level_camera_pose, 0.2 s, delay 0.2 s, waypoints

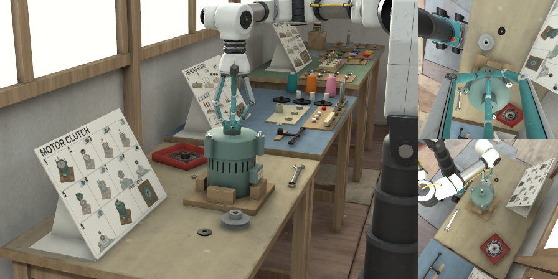R 68 443 1560, 0 100 0, -84 0 54, 12, tips 0 -11 199, 11 7 199, -11 7 199. Base. Camera 696, 0 29 96, 100 -1 0
R517611640500600500416500554012t500500500i500500500m500500500 B500500500

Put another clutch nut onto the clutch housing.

R527608648501600500403501522001t500510497i487492495m513492495 B500501500
